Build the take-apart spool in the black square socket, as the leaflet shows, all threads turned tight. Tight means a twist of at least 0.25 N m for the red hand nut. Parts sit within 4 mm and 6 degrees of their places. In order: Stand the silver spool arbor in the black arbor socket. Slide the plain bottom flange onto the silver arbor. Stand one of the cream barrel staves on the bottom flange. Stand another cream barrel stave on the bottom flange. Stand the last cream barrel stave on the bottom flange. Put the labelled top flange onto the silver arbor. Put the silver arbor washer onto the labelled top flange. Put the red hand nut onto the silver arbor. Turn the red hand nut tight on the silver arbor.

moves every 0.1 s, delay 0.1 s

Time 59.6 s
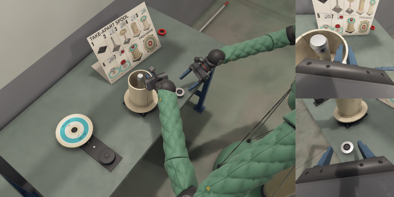C557 R549795461428560465456500590078e707766524 L500769458465553577591500541013e538727291

L502498500
hold
hold
L501498500500500500516
hold
hold
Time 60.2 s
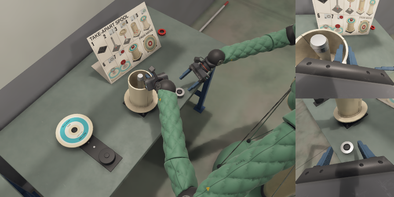C557 R549795461428560465456500590078e707766524 L500769458465553577591500541013e538727291

hold
hold
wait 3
L502490500
L502480500
L501469500
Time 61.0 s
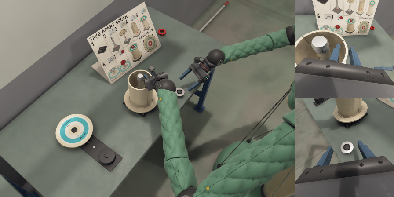C557 R549795461428560465456500590078e707766524 L500766457465553577591500541029e537725291

L499461498499500501500
L492456492495498504500
L484456484491497507500e486475497
L477460478488497510500
L474468474486496512500
